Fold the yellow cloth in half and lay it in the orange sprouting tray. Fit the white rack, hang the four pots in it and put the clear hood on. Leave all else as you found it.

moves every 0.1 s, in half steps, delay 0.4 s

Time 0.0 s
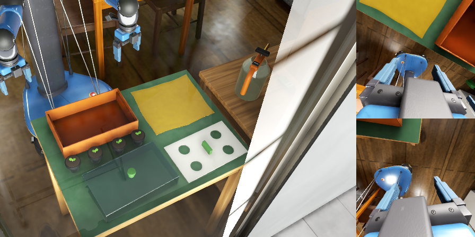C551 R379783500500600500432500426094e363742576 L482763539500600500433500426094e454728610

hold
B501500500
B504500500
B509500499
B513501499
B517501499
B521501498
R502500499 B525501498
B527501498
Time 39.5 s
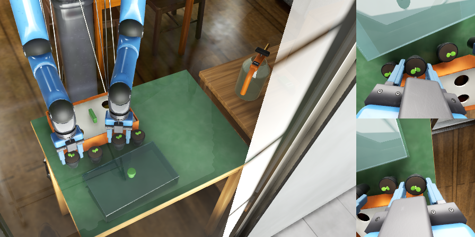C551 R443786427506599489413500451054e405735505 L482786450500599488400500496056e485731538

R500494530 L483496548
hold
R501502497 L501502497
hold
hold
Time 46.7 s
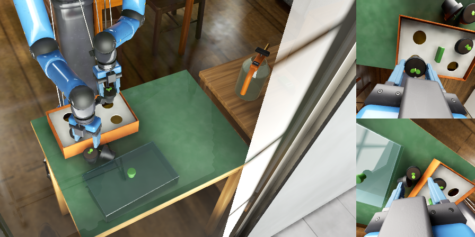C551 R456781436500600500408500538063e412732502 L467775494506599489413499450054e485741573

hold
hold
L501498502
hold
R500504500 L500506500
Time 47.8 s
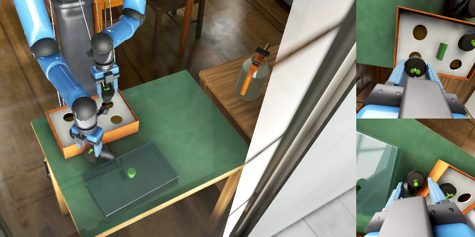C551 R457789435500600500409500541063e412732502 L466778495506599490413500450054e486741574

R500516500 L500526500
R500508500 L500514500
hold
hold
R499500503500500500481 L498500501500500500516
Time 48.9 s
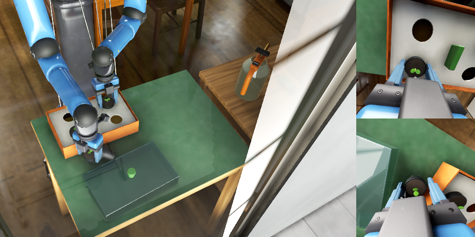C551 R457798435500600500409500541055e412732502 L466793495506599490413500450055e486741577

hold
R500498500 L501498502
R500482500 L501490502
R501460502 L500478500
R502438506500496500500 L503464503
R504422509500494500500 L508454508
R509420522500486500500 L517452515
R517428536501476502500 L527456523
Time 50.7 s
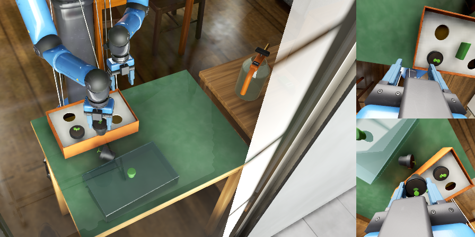C551 R466774453500600499400500501054e413735510 L481777508506599490413500451070e489741590

R524500548500468500500 L538496534
R524500547502470499500 L537496532
R521504539502474499500 L530500526
R514508529500480500500 L524504521
R507508517500488500500 L513504510
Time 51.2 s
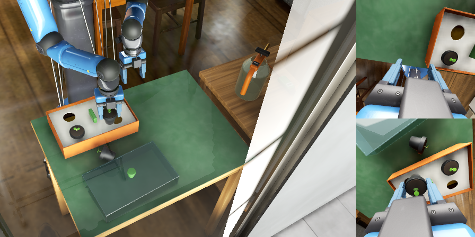C551 R473774468500600499406500467054e413737517 L493775518506599489413500450070e487739601

L503502503
hold
hold
hold
hold
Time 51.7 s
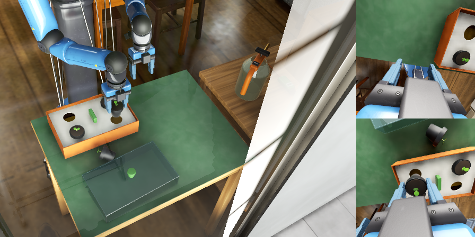C551 R477776476500600500414500450054e413737519 L499775523506599490413500450070e484738605

L503500501
hold
hold
hold
R500516500
R502534499
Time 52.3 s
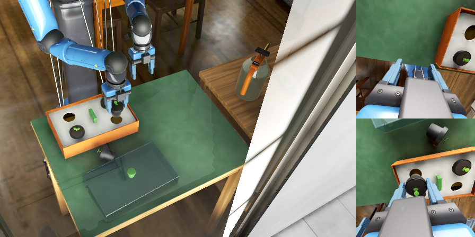C551 R477776476500600500414500450054e413737519 L499776523506599490413500450070e484738605

R500546500
R500552500
R500552500
R500546500
R500532500
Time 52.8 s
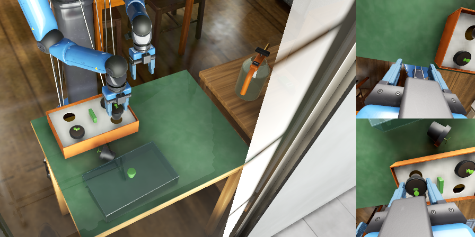C551 R478782476500600500413500450054e413737520 L499776523506599490413500450070e484738605

R500518500
hold
hold
hold
R500500500500502500510
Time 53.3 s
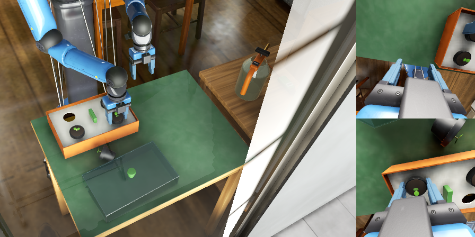C551 R478793475500600500413500450054e412738520 L499776523506599490413500450070e484738605

R500500500500502500509
hold
hold
hold
hold
R498488501500498500500
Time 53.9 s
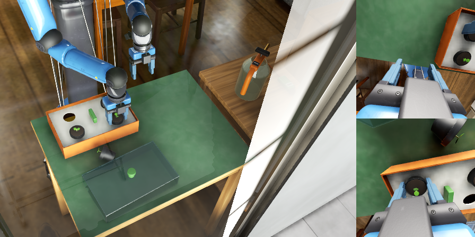C551 R478793475500600500413500451057e412738520 L499776523506599490413500450070e484738605

R497468499
R492454486502492495500
R486446467506484489500
R479454455507478486500
R477474449506474484500
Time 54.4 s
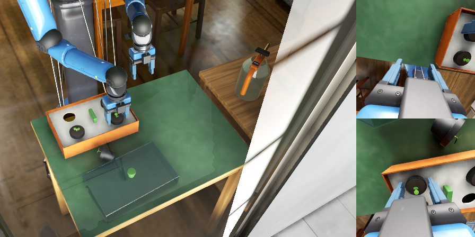C551 R477790475500600500413500450063e411738520 L499776523506599490413500450070e484738605

R475490445506474484500
R477496445506474482500
R478498446503474481500
R476498447503474481500
R476500447503474481500
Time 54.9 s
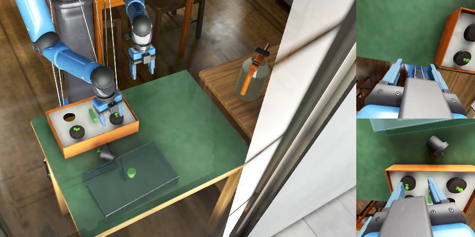C551 R472780463513599508427515434063e409737515 L499776523506599490413500450070e484738605

R476500447501476482500
R477510449500476480500
R477522449500476480500
R481532460498482486500
R491536478499490492500
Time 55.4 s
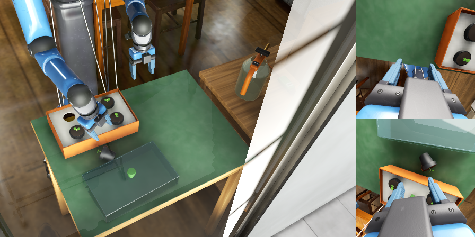C551 R465780449528595516449528419063e407735507 L499776523506599490413500450070e484738605

R497528493
R499512498
hold
hold
hold
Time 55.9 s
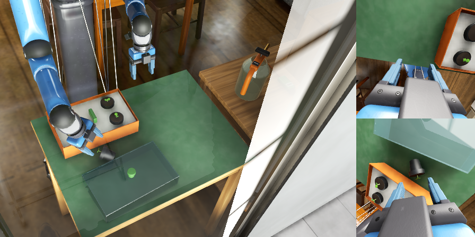C551 R461788440536591521465534413063e406733500 L499776523506599490413500450070e484738605

R503508501500496500500
R507518501498494501500
R512526502498492501500
R515532505500492500500
R513532505
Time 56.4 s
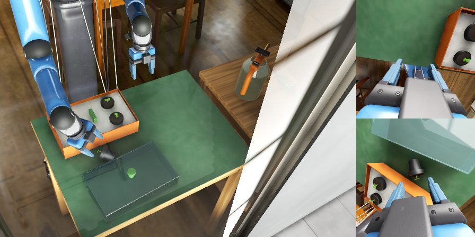C551 R462789440536591521466534412063e407733500 L499776523506599490413500450070e484738605

R511528506
R509526507
R509526507
R509522505
R506516504
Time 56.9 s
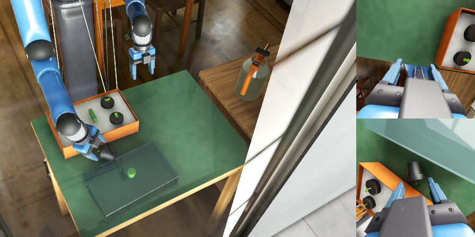C551 R465797441534591522470533411063e409732498 L499776523506599490413500450070e484738605

R503508503
hold
hold
hold
R498500501500500500481
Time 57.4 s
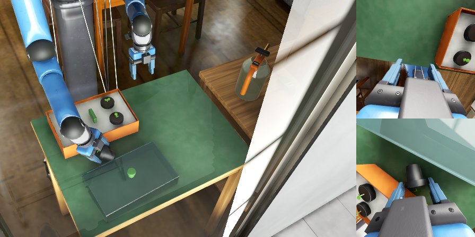C551 R467803442534591522470533411063e410731498 L499776523506599490413500450070e484738605

hold
hold
hold
hold
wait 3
R497490499
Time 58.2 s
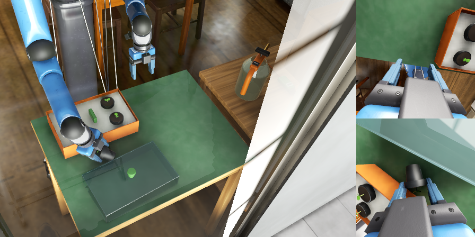C551 R467803442535591522470533411054e410731498 L499776523506599490413500450070e484738605

R491474495
R485454489
R479436487497498499500
R480422493493494499500
R484412504488488498500
R487418510481482497500
R486434514477476497500
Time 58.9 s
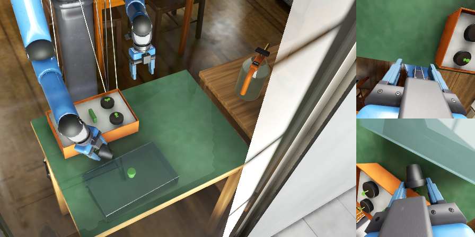C551 R465795441535591522470533410054e408732499 L499776523506599490413500450070e484738605

R486458519475474497500
R485480517473472498500
R485494517472472501500
R485498517472474501500
R486498514472474501500
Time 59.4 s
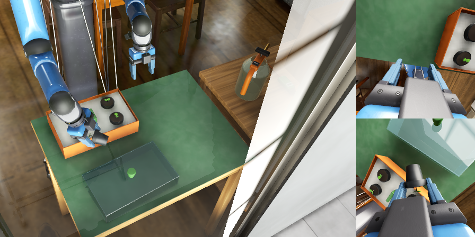C551 R460776442534593513483520403054e405735505 L499776523506599490413500450070e484738605

R485498517475474502500
R485498517473474503500
R485498515473474503500
R485496517474474504500
R485496517473474507500
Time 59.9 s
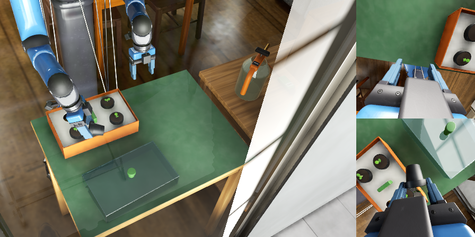C551 R456773446533594497509493401054e400739516 L499776523506599490413500450070e484738605

R485498515473474507500
R485498515475474508500
R485496517473476509500
R485496517473476509500
R485496517474476511500
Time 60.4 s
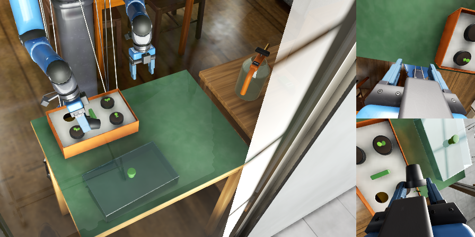C551 R452772451532593480534470411054e394741528 L499776523506599490413500450070e484738605

R485496517475476513500
R485496517475476513500
R485496515473476513500
R485496517473476513500
R484496518474478515500
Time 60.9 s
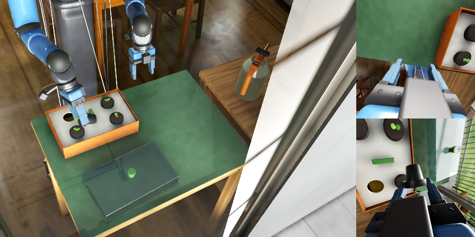C551 R448771456530588464559453434054e385741541 L499776523506599490413500450070e484738605

R485496517474478515500
R485496517475478517500
R485494515475478517500
R485494515475480517500
R485498517475480519500
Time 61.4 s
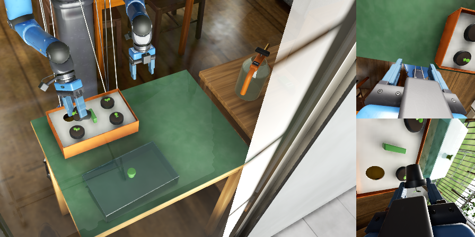C551 R443770460528581449578450463054e376739551 L499776523506599490413500450070e484738605

R485500517476480521500
R484502518474482521500
R484504518474482521500
R485508517476482521500
R485512517476484521500
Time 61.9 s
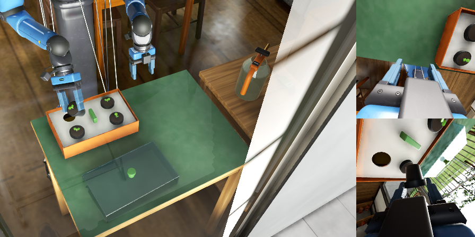C551 R440769465526573437590458489054e367736557 L499776523506599490413500450070e484738605

R485512517475484523500
R484512518476484525500
R485510517479486522500
R490508513484490518500
R492506508489494511500
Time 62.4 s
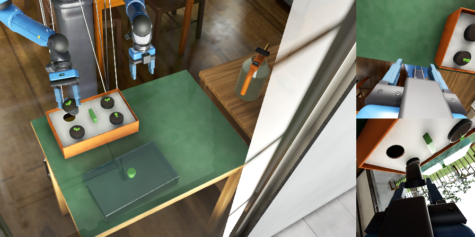C551 R435771469524562425597478513054e356731559 L499776523506599490413500450070e484738605

R497502503495498504500
hold
hold
hold
R500516500
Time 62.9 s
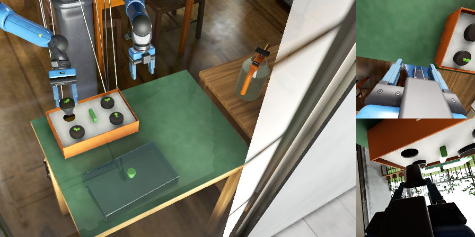C551 R432774473523552418597499526054e348728555 L499776523506599490413500450070e484738605

R500534500500502500500
R502548499
R502554499
R500550500
R498540501501500502500
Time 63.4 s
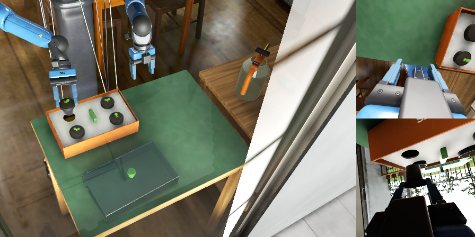C551 R432775473523552417597500526054e348729554 L499776523506599490413500450070e484738605

R498528501
R500518500
hold
hold
R500500500500500500512
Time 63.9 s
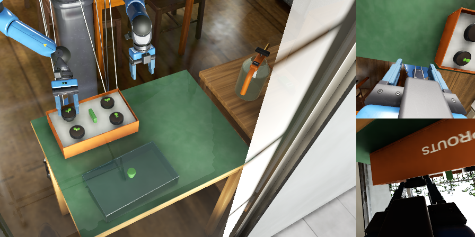C551 R432788473522552417597500525054e351731552 L499776523506599490413500450070e484738605

hold
hold
hold
hold
hold
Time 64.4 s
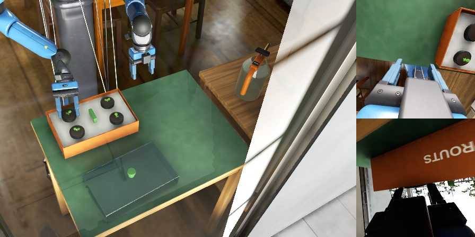C551 R432791473522552417597500525062e352731552 L499776523506599490413500450070e484738605

R500498500
R500480500
R500456500
R507438495502506495500
R514430488504514490500
R522438480506520484500
R528456473509524479500 L502500499
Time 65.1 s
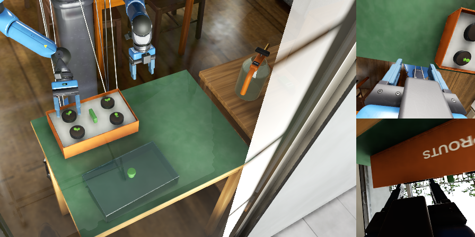C551 R432786473522552417597500525066e350730553 L499776523506599490413500450070e484738605

R532480472510528476500
R530498473510528476500
R530504473510528476500
R528500473511528478500
R528498473512526478500
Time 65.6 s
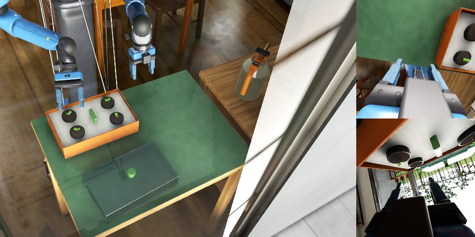C551 R438772467514555418598483505066e358734550 L499776523506599490413500450070e484738605

R531500474512526476500
R531500474510528476500
R530500473511528478500
R530500473511526478500
R528498473511526478500
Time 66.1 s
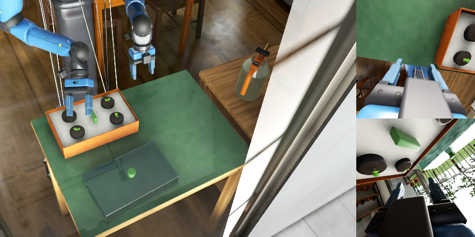C551 R447773460506561421590462477066e373739544 L499776523506599490413500450070e484738605

R528498473510528476500
R531500474512528476500
R529500475512526478500
R528498473511526478500
R530498473510528476500
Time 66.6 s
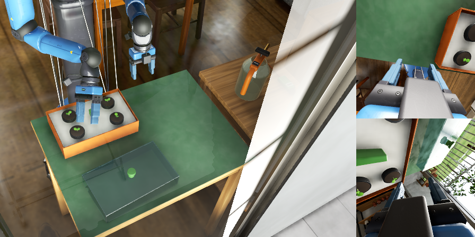C551 R454773453500567426573449454066e384741538 L499776523506599490413500450070e484738605

R530500473510528476500
R531500474511526478500
R529498475511526478500
R528498473510526476500
R530498473512526476500
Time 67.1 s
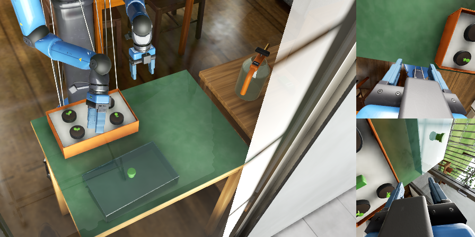C551 R462773445497575434545441432066e397741530 L499776523506599490413500450070e484738605

R530498473512526478500
R529500475511528478500
R529500475510528476500
R530498473510526476500
R530498473510526476500
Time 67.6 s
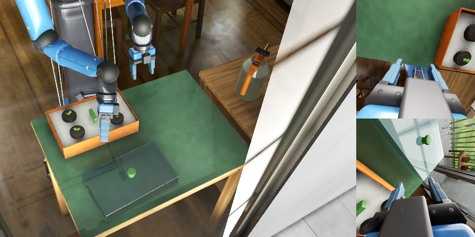C551 R471773437498582443509444418066e410738519 L499776523506599490413500450070e484738605

R529500475510526476500
R528500473512526478500
R530498473512526478500
R530498473510528476500
R528500473510528476500
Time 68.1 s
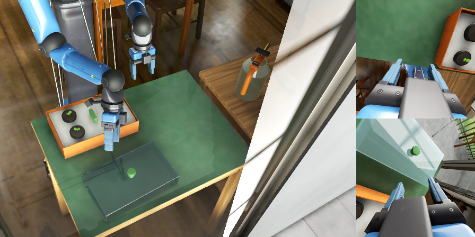C551 R479773429504587451475453415066e418734510 L499776523506599490413500450070e484738605

R529502475510526476500
R529502475510526476500
R528504473510526476500
R530504473510526476500
R531504474511528478500
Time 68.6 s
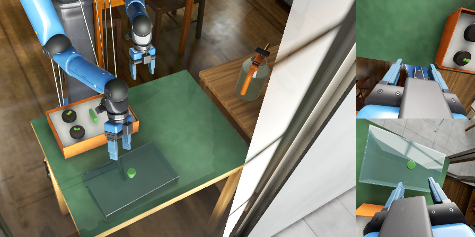C551 R487773422511590458445471422066e424728502 L500776523506599490413500450070e484738605

R529504475511526478500
R524504479509520481500
R515504485506516484500
R508502492
hold
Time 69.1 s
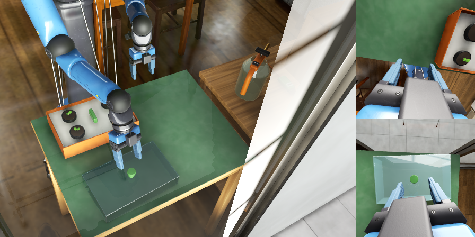C551 R496775414521591463422493438066e428722494 L500776523506599490413500450070e484738605

hold
R500498500500500500500
R500500500
R498512501
R496524502
R496534502500502500500
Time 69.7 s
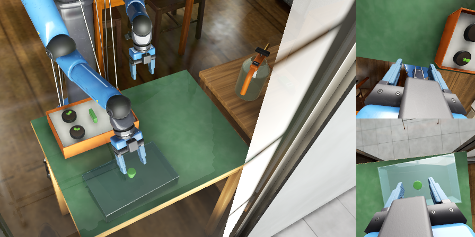C551 R498775412524590464418500443066e429721492 L499776523506599490413500450070e484738605

R496542502
R498542501
R498538501
R500530500
R500522500
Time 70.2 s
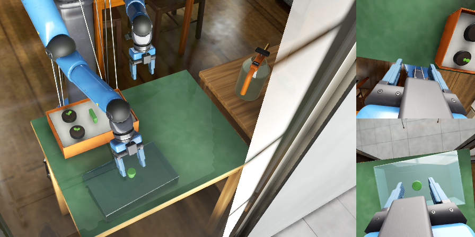C551 R497783413524590464417500444066e429721492 L499776523506599490413500450070e484738605

R500510500
hold
hold
R499498503500500500460
R499500503500500500460
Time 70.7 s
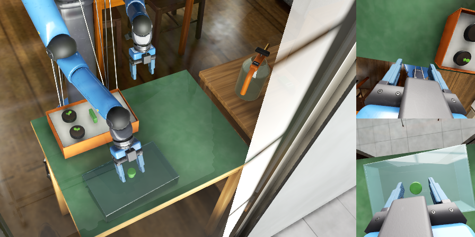C551 R497790412524590464417500444066e430720491 L500776523506599490413500450070e484738605

R500500500500500500460
hold
hold
R500500500500500500460
R500500500500500500460
hold
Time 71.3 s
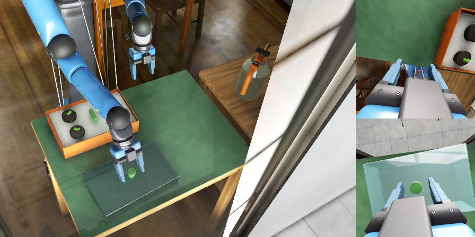C551 R497790413524590464417500444061e430720491 L499776523506599490413500450070e484738605

hold
hold
hold
hold
R500496500
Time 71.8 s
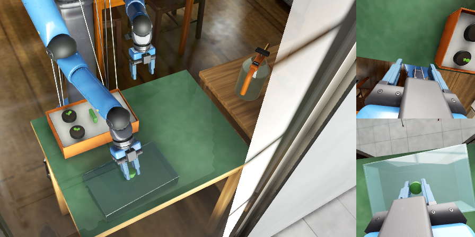C551 R497790412524590464417500444029e430720491 L499776523506599490413500450070e484738605

R500476500
R500452500
R497428503
R493410509
R486406523497500499500
R474416541497502499500
R460440560497502499500
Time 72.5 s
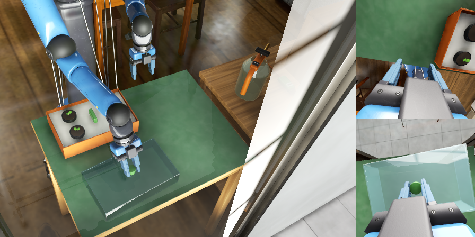C551 R497784413524590464417500444029e429721492 L500776523506599490413500450070e484738605

R450460573496502500500
R443480582496502502500
R440492585496504502500
R441500587
R441500587497502499500
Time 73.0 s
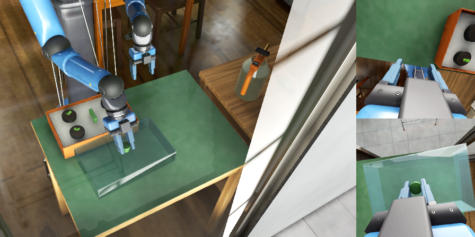C551 R488762425524589462416499445029e420731504 L500776523506599490413500450070e484738605

R441500587496504500500
R441500587
R441500587497502499500
R442502585496504500500
R446510579
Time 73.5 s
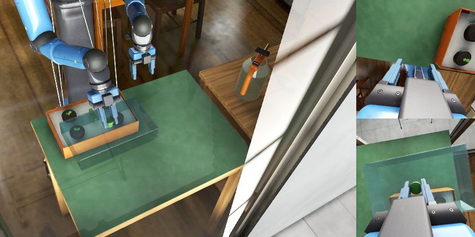C551 R472761449523588458415497448029e403740523 L500776523506599490413500450070e484738605

R453518569498502501500
R470526547
R484528524
R493518509500500500500
hold
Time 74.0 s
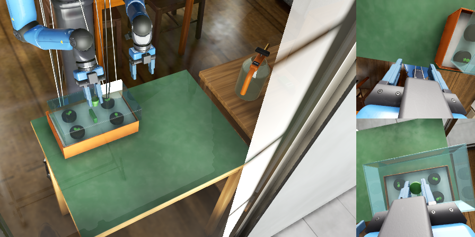C551 R458763470521587455413496450029e387741537 L499776523506599490413500450070e484738605

hold
R500498500
hold
R500502500
R502508499
